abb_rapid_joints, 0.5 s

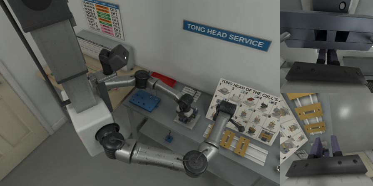R joints 87 50 -79 78 -94 99 92, 604 -374 206, 0 0 -100, -90 -44 0, 28. L joints 80 -9 -89 62 -100 87 -91, 539 -148 79, 0 0 -100, 33 -95 0, 9. Torso joints 329. Base. Camera -13 -735 1215, 27 62 -74, 87 -48 -8
T_ROB_R: MoveAbsJ [87.4,49.6,-78.6,78.4,-93.6,98.9,92.4], vmax, fine, tool0;
T_ROB_R: g_MoveTo 27.7;
T_ROB_L: MoveAbsJ [79.8,-8.5,-89.0,61.6,-100.1,87.2,-90.6], vmax, fine, tool0;
T_ROB_L: g_MoveTo 8.7;
Set_torso [328.7];
Set_base [0.0,0.0,0.0];

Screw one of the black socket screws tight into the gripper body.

T_ROB_R: MoveAbsJ [87.4,49.7,-78.6,78.4,-93.6,98.9,92.3], vmax, fine, tool0;
T_ROB_L: MoveAbsJ [81.0,-6.9,-91.1,63.6,-97.8,85.9,-132.9], vmax, fine, tool0;
T_ROB_L: g_MoveTo 23.7;
Set_base [-0.1,0.0,0.0];
